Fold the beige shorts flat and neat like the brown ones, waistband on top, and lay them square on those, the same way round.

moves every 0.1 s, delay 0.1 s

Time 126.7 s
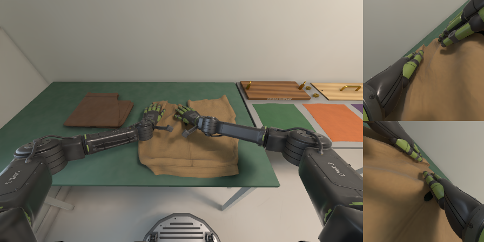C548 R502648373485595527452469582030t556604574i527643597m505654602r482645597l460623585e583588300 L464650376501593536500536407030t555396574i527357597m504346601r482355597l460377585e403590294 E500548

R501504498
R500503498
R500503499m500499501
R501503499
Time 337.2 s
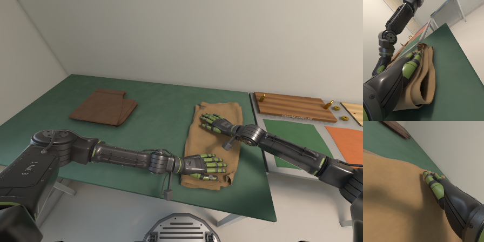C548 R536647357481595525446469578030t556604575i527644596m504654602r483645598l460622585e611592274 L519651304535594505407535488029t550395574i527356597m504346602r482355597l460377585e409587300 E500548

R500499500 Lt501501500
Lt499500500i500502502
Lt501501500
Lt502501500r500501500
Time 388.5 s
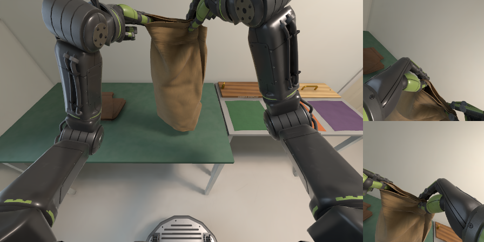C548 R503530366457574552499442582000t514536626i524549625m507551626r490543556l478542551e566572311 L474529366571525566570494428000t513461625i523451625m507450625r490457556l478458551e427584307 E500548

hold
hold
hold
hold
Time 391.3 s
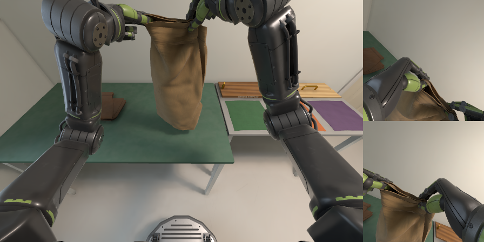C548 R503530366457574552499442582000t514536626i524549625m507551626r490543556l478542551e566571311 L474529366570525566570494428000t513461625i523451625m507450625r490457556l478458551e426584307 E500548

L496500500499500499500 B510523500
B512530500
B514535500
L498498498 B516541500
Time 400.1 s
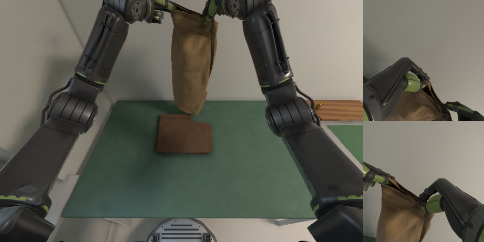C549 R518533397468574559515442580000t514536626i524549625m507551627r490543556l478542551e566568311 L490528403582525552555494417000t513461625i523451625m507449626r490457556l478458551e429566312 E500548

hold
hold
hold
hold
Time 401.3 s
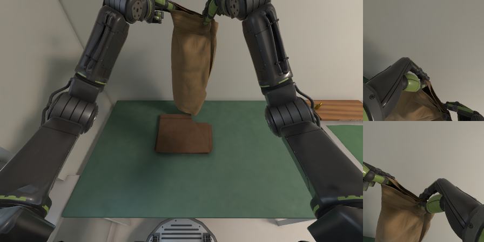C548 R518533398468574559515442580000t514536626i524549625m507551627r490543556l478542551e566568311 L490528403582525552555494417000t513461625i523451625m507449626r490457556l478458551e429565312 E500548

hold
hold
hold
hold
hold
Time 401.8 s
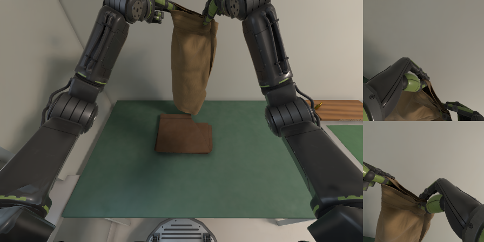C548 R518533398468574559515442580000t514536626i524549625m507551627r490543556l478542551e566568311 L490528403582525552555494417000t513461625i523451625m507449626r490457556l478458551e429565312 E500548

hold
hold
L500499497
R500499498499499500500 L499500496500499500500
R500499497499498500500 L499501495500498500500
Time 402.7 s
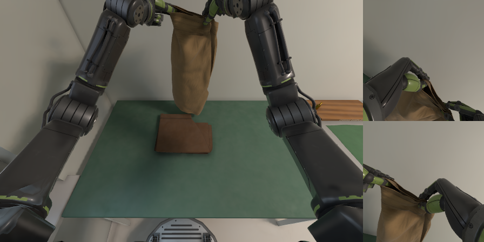C548 R518534397466574557512443581000t514536626i524549625m507551627r490543556l478542551e567569311 L490530401579525555558494419000t513461625i523451625m507450626r490457556l478458551e428567311 E500548

R500498497500497500500 L499503493500497500500
R499498497500497500500 L499503493500497500500
R499498497500497500500 L498503493500497500500
R500498496500497500500 L498504493499497500500
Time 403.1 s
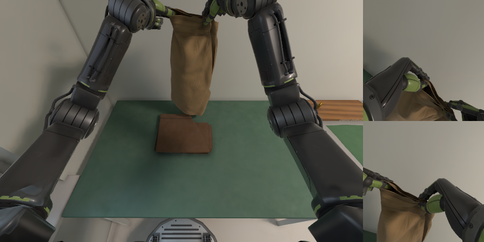C548 R517533396463574556508443582000t514536626i524549625m507551627r490543556l478542551e568569311 L489532398577525559562493422000t513461625i523451625m507450626r490457556l478458551e428570311 E500548

R500498496500497500500 L499503493500497500500
R499498496500497500500 L499503494500497500500
R500499497500497500500 L499502494500498500500
L499501495500498500500
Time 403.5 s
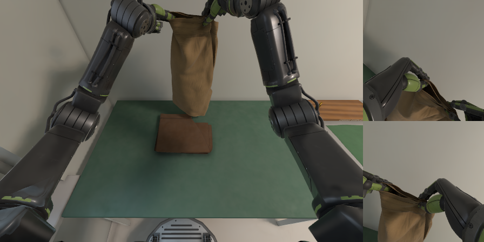C548 R517533395461575554504443582000t514536626i524549625m507551626r490543556l478542551e568569311 L488534396574525562566493425000t513461625i523451625m507450625r490457556l478458551e427572310 E500548

R499498498500498500500 L499501496
R499498498
hold
hold
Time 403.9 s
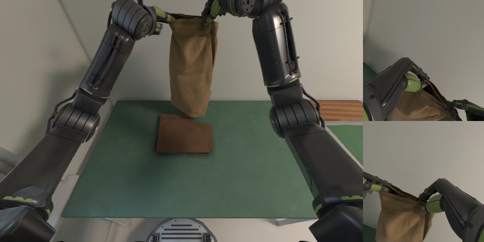C548 R517534395459575553502443582000t514536626i524549625m507551626r490543556l478542551e569569311 L488534396573525563567493426000t513461625i523451625m507450625r490457556l478458551e427573310 E500548

hold
hold
hold
hold
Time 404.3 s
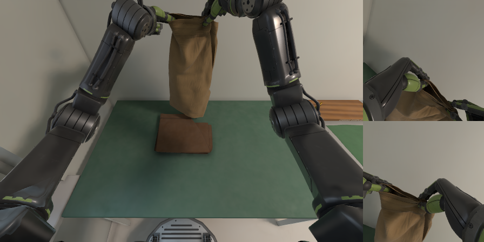C548 R517534395459575553502443582000t514536626i524549625m507551626r490543556l478542551e569569311 L488534396573525563567493426000t513461625i523451625m507450625r490457556l478458551e427573310 E500548

hold
hold
hold
hold
hold
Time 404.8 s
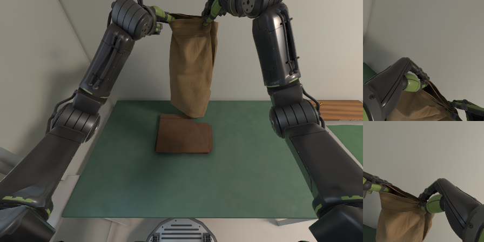C548 R517534395459575553502443582000t514536626i524549625m507551626r490543556l478542551e569569311 L488534396573525563567493426000t513461625i523451625m507450625r490457556l478458551e427573310 E500548

hold
hold
hold
hold
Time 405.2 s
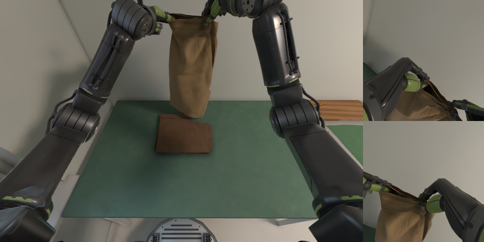C548 R517534395459575553502443582000t514536626i524549625m507551626r490543556l478542551e569569311 L488534396573525563567493426000t513461625i523451625m507450625r490457556l478458551e427573310 E500548

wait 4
R500498498
R499499498 L500500499
R499502498501501500500 L499503499
R498505498 L498506499
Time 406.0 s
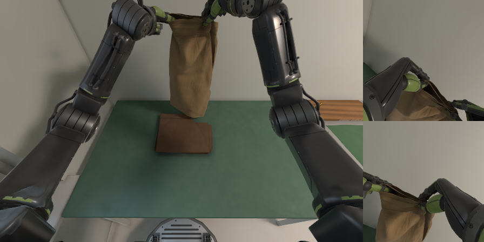C548 R517534395459575553503443582000t514536626i524549625m507551626r490543556l478542551e569569311 L488535396573525563567493426000t513461625i523451625m507450625r490457556l478458551e427573310 E500548

R497507498 L496507499
R496508497500501500500 L496508498500501500500
R496509495 L496509497
R496508492501501500500 L496508495501501500500
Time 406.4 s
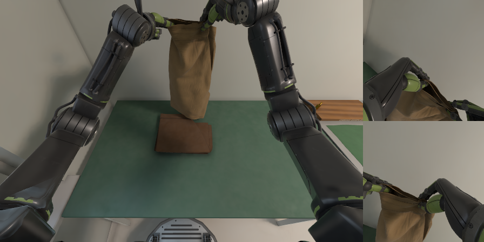C548 R515538394460574554504443582000t514536626i524549625m507551626r490543556l478542551e569572310 L487539396574526563566493425000t513461625i523451625m507450625r490457556l478458551e426576309 E500548

R497507489501502500500 L497507491
R497507487 L497507488500501500500e491508495
R497507487 L497507487e490506495
R497507487499501500500 L498507488499501500500
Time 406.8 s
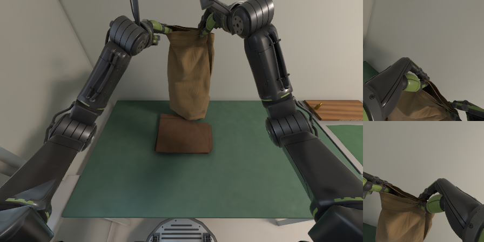C548 R514542390461574555505442581000t514536626i524549625m507551627r490543556l478542551e569577309 L485543392574525562565494424000t513461625i523451625m507450625r490457556l478458551e423580307 E500548

R498506488 L498506489
R498506488 L498507489499501500500
R499506488499500500500 L499506489
R499506487499501500500 L499506489500501500500
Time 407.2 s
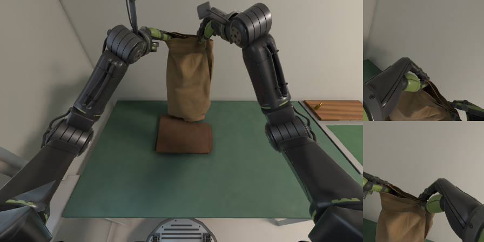C548 R513545385462574555506443582000t514536626i524549625m507551627r490543556l478542551e570581307 L485546388575526561564493424000t513461625i523451625m507450625r490457556l478458551e420583305 E500548

R498507487 L498506488500501500500
R497506488 L498506488499501500500
R498507488499501500500 L498506488
R498507488 L498506489499501500500
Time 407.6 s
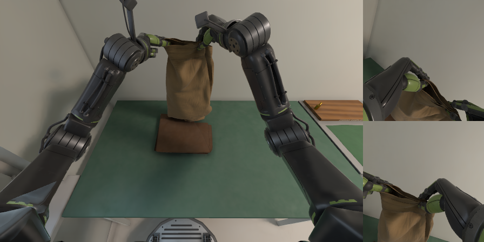C548 R512549381462575555507444582000t514536626i524549625m507551627r490543556l478542551e571584306 L484550383576527560563492423000t513461625i523451625m507450625r490457556l478458551e417586303 E500548

R498506488499500500500e504505497 L498506489
R498507488499500500500e504505497 L498506489
R498507488e502506497 L499505489500501500500
R498506488499501500500 L499506488499501500500
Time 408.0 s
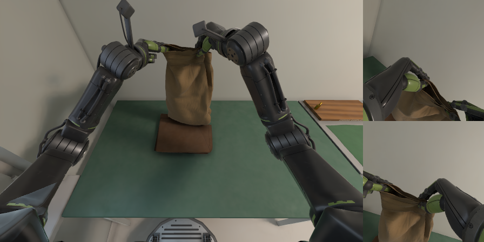C548 R511552376463575554508445583000t514536626i524549625m507551626r490543556l478542551e572587305 L483553379576527559563491423000t513461625i523451625m507450625r490457556l478458551e415589301 E500548

R499506488 L498507489499501500500
R498507488499500501500 L498507489499501500500
R498508488 L498507489
R498507489499500500500 L499506489499500500500e493503495
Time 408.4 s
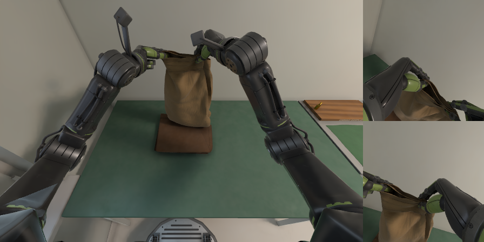C548 R511556371462576553509446584000t514536626i524549625m507551626r490543556l478542551e573590303 L482556374577528557562490422000t513461625i523451625m507450626r490457556l478458551e413592298 E500548

R498507489499501500500 L499507489498500500500
R498507489499501500500 L498507489
R498508489 L498507489499501500500
R498507488499500500500 L498507490499501501500
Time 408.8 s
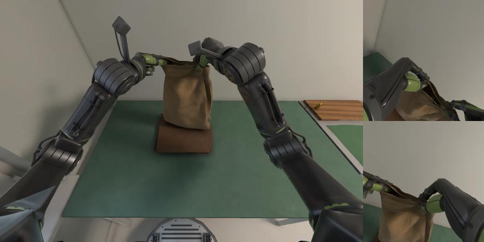C548 R510560367463577552510447584000t514536626i524549625m507551626r490543556l478542551e573593301 L482560370577529557562489422000t513461625i523451625m507450625r490457556l478458551e410594296 E500548

R499508489 L498507490498500501500
R498508489499500500500 L499507489498500500500
R498508489499500500500 L499507489
R498507489499500500500 L498507490499501500500
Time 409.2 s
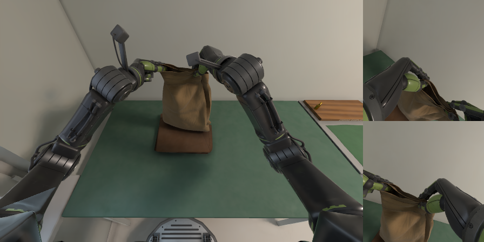C548 R509564362463577551510448585000t514536626i524549625m507551626r490543556l478542551e573596299 L481564366577531555561487422000t513461625i523451625m507450625r490457556l478458551e408596294 E500548

R499507491499501500500 L498506491
R499505492499501500500 L499506492499500500500
R498504494499500500500 L500504494499500500500
R499502496 L500502496
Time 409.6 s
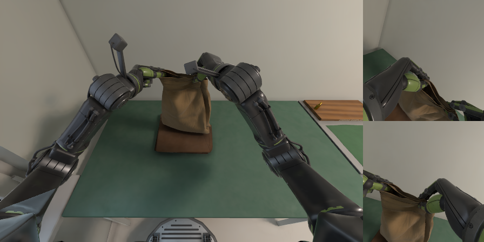C548 R508567359464578551511450586000t514536626i524549625m507551626r490543556l478542551e573599298 L480567362578531555561486422000t513461625i523451625m507450625r490457556l478458551e407598291 E500548

hold
hold
hold
hold
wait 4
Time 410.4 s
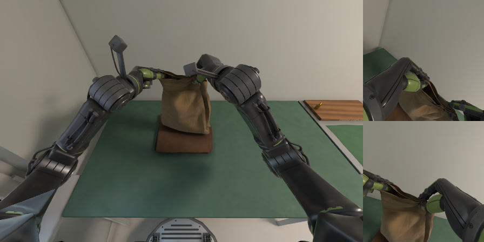C548 R508568359464578550511450586000t514536626i524549625m507551626r490543556l478542551e573599298 L480567362578532554561486422000t513461625i523451625m507450625r490457556l478458551e406599290 E500548

R500498497 L500499497
R500497495 L500498495
R499496493 L499498493
R499495492500499500500 L498498491
R498495491499499500500 L498498490500499500500
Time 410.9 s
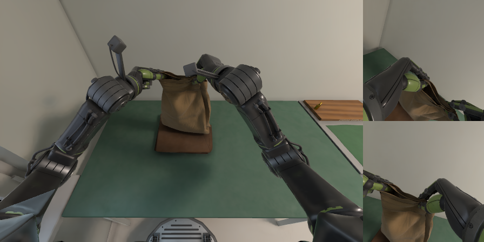C548 R508567357464578550511450586000t514536626i524549625m507551626r490543556l478542551e572599298 L480567360578532554561486422000t513461625i523451625m507450625r490457556l478458551e406599290 E500548

R499495490 L499497490
R499494490 L499497490
R499494490499499500500 L498497489e495498498
R498494490 L498498489e495498498
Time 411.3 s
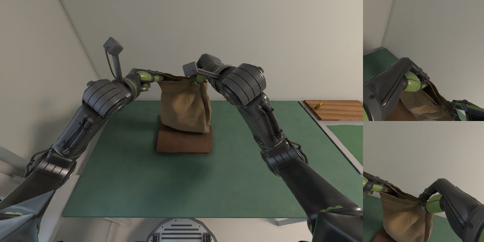C548 R507566354463579549510451586000t514536626i524549625m507551626r490543556l478542551e572598299 L479567356577532555561486422000t513461625i523451625m507450625r490457556l478458551e405599289 E500548

R498495490 L498498489500499500500e497499499
R498495489499499501500 L499498490
R498494490 L499497490
R499494490 L499497490
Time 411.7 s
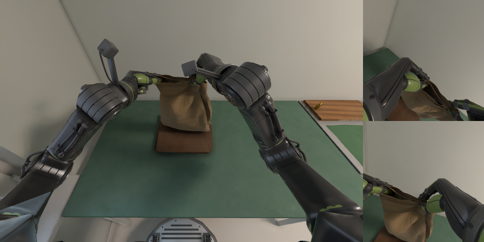C548 R506564350462579547509452587000t514536626i524549625m507551626r490543556l478542551e570597300 L478566352577532556562486423000t513461625i523451625m507450625r490457556l478458551e404599289 E500548

R499494490500499500500e500495503 L498498489500499501500
R499495491e500495502 L498498490
R499495492499499500500e499496502 L499498491
R499496493 L499498493
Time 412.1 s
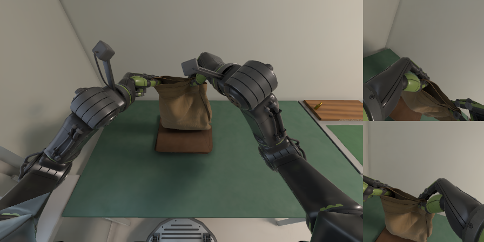C548 R506562346461580547508452588000t514536626i524549625m507551626r490543556l478542551e570596301 L477566348576532557563486424000t513461625i523451625m507450625r490457556l478458551e403599288 E500548

R500497494 L500498495
L500499497
R500498498 L501499498
hold
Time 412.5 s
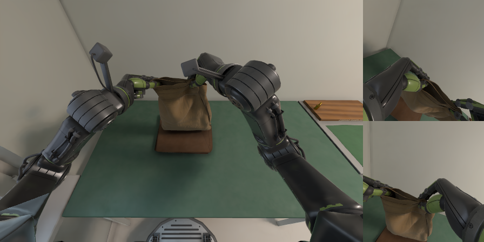C548 R505562344461580546507453588000t514536626i524549625m507551626r490543556l478542551e569595301 L477566347576532557563486424000t513461625i523451625m507450625r490457556l478458551e403599288 E500548

hold
hold
hold
hold
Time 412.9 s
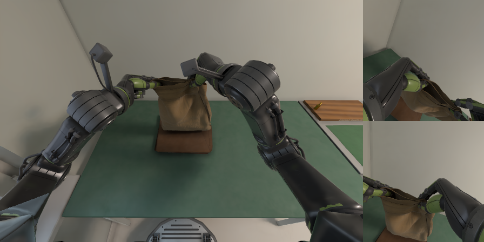C548 R505562344461580546507453588000t514536626i524549625m507551626r490543556l478542551e569595301 L477566346576532557563486424000t513461625i523451625m507450625r490457556l478458551e403599288 E500548

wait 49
R501497498 L500498498
R500496498 L500497498
R500495498 L500496498
R500494497501500500500 L500496497
